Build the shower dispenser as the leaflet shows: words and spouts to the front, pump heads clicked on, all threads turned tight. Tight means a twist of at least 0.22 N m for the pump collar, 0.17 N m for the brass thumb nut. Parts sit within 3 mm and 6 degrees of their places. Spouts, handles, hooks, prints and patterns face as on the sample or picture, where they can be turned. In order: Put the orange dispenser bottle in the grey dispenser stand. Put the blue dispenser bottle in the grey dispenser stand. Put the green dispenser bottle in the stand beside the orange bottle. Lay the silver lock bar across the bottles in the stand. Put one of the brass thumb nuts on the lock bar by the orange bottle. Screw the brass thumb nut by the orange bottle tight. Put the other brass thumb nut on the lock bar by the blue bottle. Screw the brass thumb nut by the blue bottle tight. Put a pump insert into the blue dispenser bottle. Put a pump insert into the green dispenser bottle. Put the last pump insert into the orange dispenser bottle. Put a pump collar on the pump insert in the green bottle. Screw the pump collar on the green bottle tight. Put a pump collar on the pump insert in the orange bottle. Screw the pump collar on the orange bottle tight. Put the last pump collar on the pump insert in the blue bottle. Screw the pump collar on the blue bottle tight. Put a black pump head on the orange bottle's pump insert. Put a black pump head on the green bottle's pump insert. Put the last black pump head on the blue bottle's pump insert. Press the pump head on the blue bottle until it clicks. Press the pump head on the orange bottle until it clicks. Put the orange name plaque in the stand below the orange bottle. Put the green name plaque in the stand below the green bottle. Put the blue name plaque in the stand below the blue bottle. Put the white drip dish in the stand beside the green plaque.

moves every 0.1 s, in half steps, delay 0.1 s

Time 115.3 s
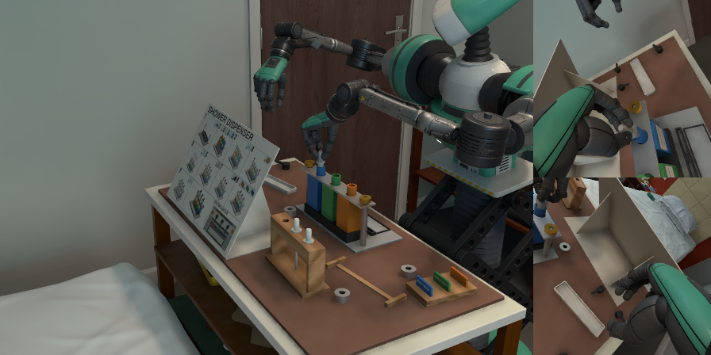C523 R502641706500600500446500416037t515521624i524573625m506573625r490540567l479539560e573622777 L531656643499600504567504426003t514462624i524445625m506443625r490457556l478458551e602615559

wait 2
Lt502491497i499504498m500504498
Lt501497499i499502499m500501499
Lt500501500i500499500m500499500
Lt500501500i500499500m500499500
Lt500502500i500498500m500498500
Lt500503500i500498500m500498500
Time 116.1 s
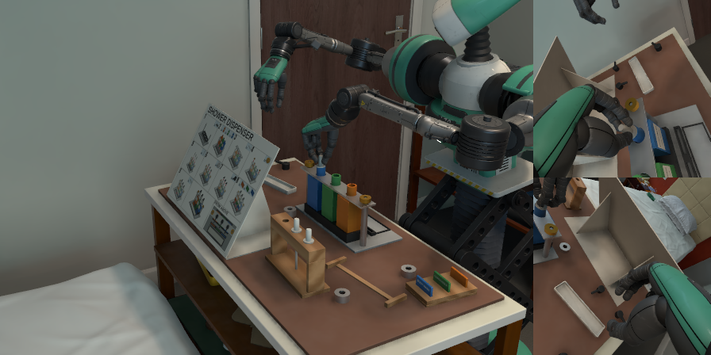C523 R502641706500600500446500416037t515521624i524573625m506573625r490540567l479539560e573622777 L531657643499600504567504426006t514463625i524443625m506441625r490457556l478458551e602616559

Lt500507500i500494500m500494500r500501501l500501501
Lt500508500i500493500m500493500r500502504
Lm500496500l500502505
Lt501502500r500501507l501501504
L500494500l501502504e500490500
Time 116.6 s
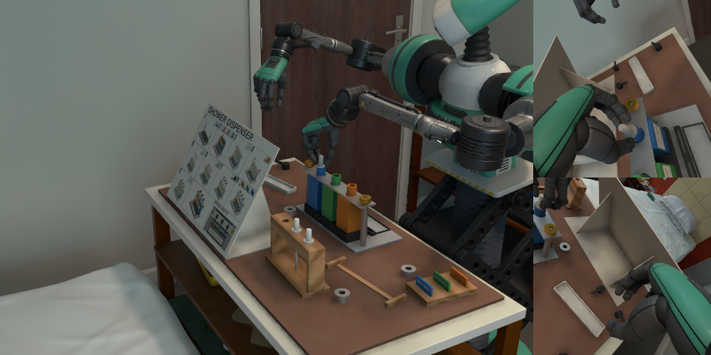C523 R502641706500600500446500416037t515521624i524573625m506573625r490540567l479539560e573622777 L530657643499600504567504426022t514472625i524435625m506435625r490459561l478460555e602616559

L501466497r500500504l501501503e502478499
L500442485500498500500r500500502
L498454448498494501500r500500502l500500502
L497482411497492499500
L495496392499492498500
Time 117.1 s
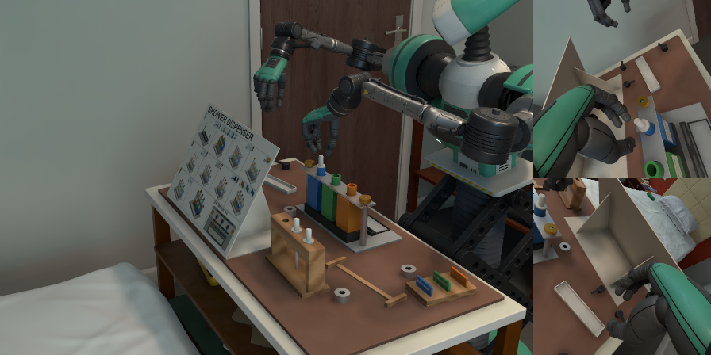C523 R502642706500600500446500416037t515521624i524573625m506573625r490540567l479539560e573622777 L530649632499600503570503429021t515471625i524435625m506435625r490460566l479462559e607612555

L494502389499492498500e549508463
L488502390498492501500e541502472
L485502394497492499500e535504478
L479502395497492499500e525506486
L471502396497492499500e516506491
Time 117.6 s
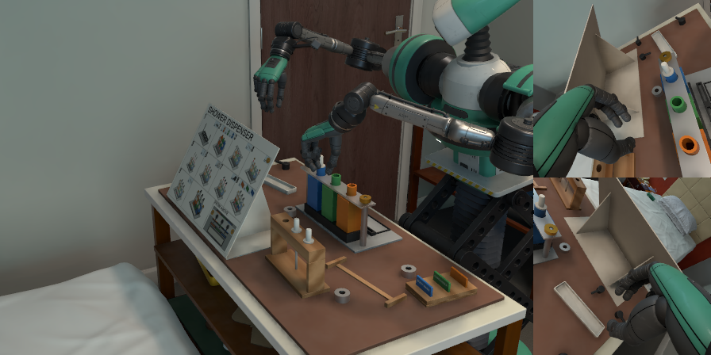C523 R502641706500600500446500416037t515521624i524573625m506573625r490540567l479539560e573622777 L526649602499600502575502434021t515471625i524435625m506435625r490460566l479462559e618614547

L463502398497492499500e502502499
L456502401497492499500
L451500405498492501500
L449506413498492501500
L460522435497492499500
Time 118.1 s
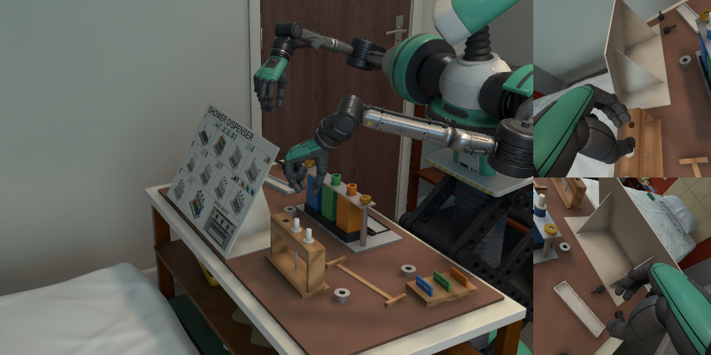C523 R502641706500600500446500416037t515521624i524573625m506573625r490540567l479539560e573622777 L514650576500600501580501440021t515471625i524435625m506435625r490460566l479462559e614615550

L475538462497494499500
L491528484
L499510496
hold
hold
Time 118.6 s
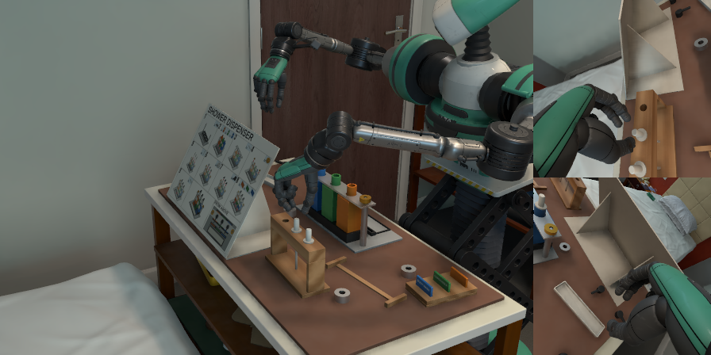C523 R502641706500600500446500416037t515521624i524573625m506573625r490540567l479539560e573622777 L511655570501600500581500442021t515471625i524435625m506435625r490460566l479462559e612617551

hold
hold
L500518500
L501538502
L501544502e503510497
L500536500t500497500i500501501m500502501e508508498
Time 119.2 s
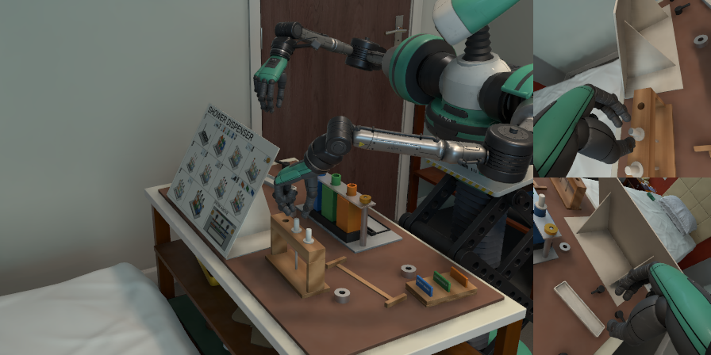C523 R502641706500600500446500416037t515521624i524573625m506573625r490540567l479539560e573622777 L511661571501600500581499442021t515471625i524435625m506435625r490460566l479462559e612620551

L499520498t500494500i500504501m500504501
L500508500i500505500m500505500
Lt500495500i500507500m500506500
Lt500495500i500507500m500506500
Lt500495500i500506500m500505500
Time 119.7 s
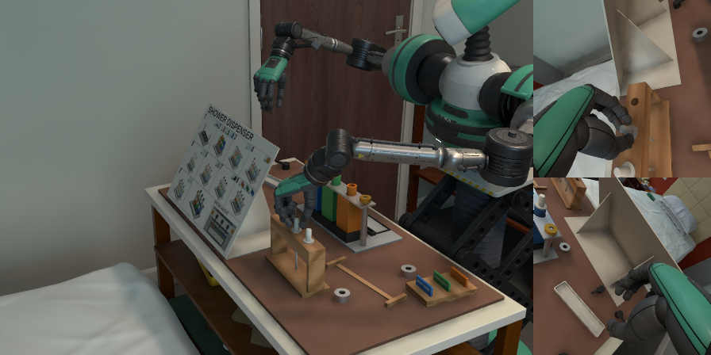C523 R502641706500600500446500416037t515521624i524573625m506573625r490540567l479539560e573622777 L511665571500600500581500442009t515465625i524441626m506441626r490460566l479462559e612621551

Lt500497500i499507500m500506500
Lt500497499i499503499m500502499
Lt501492497i499504498m500503498r500500498l500499499
L500496500t501487495i499505497m500504497r500500497l501499498
L500472500i499502498l501499497
